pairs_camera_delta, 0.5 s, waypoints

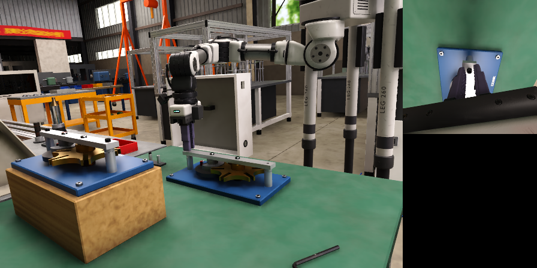R -36 32 821, 6 97 22, 38 -22 90, 16. Base. Camera 1091, -7 -97 -22

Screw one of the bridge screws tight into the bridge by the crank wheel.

position x=+0 y=+0 z=+0 rotation rx=-4.7 ry=-66.8 rz=-14.7 | base forward=+0 left=+0 turn_left=+0.0
